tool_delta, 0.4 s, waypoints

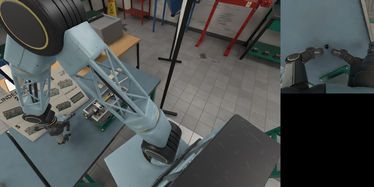R -457 750 259, 0 100 0, -24 0 97, 20, tips 0 -23 157, 30 124 157, 0 21 160, -30 125 157. Base. Camera 780, 0 79 61, 100 0 0

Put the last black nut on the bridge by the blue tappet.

R500502522500500500501t500500500i500500500m500500500r500500500
